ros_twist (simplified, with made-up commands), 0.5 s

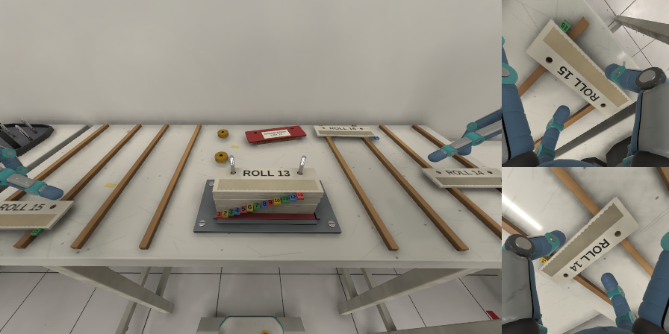R 366 -392 50, -1 0 -100, 100 0 -1, 57, tips 0 -35 124, 96 0 109, 0 35 123, -95 0 110. L 295 353 47, 0 0 -100, -100 -2 0, 56, tips 0 35 123, 95 0 110, 0 -35 123, -93 0 111. Base. Head 0 43. Camera 159 0 233, 73 0 -68, 0 -100 0

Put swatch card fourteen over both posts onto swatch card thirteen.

right_twist: {linear: {x: 0.003, y: -0.015, z: -0.010}, angular: {x: 0.00, y: 0.00, z: 0.00}}
right_gripper: {position: 0.057}
right_thumb: {thumb_x: 0.000, thumb_y: 0.000, thumb_z: 0.000}
right_index: {index_x: 0.000, index_y: 0.000, index_z: 0.000}
right_middle: {middle_x: 0.000, middle_y: 0.000, middle_z: 0.000}
right_ring: {ring_x: 0.000, ring_y: 0.000, ring_z: 0.000}
left_twist: {linear: {x: 0.000, y: 0.000, z: 0.000}, angular: {x: 0.00, y: 0.00, z: 0.00}}
left_gripper: {position: 0.056}
left_thumb: {thumb_x: 0.000, thumb_y: 0.000, thumb_z: 0.000}
left_index: {index_x: 0.000, index_y: 0.000, index_z: 0.000}
left_middle: {middle_x: 0.000, middle_y: 0.000, middle_z: 0.000}
left_ring: {ring_x: 0.000, ring_y: 0.000, ring_z: 0.000}
cmd_vel: {linear: {x: 0.000, y: 0.000}, angular: {z: 0.000}}
head: {pan: 0.00, tilt: 0.00}
